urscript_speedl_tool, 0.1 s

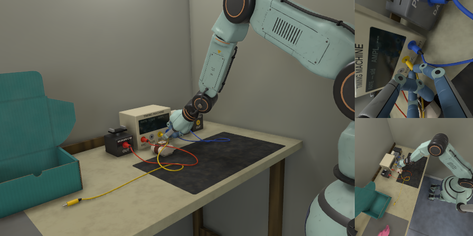R -59 345 1106, -57 64 52, 35 76 -54, 13, tips 0 27 99, 8 1 144, -9 1 145. Base. Camera 391, -1 24 97, 100 5 0

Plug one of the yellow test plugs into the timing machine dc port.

speedl(in_tool([0.000, 0.000, 0.000, 0.00, 0.00, 0.00]), a=5)
rq_move(254)
set_thumb([0.000, 0.000, 0.000])
set_index([0.000, 0.000, 0.000])
set_middle([0.000, 0.000, 0.000])
set_base([0.000, 0.000, 0.00])
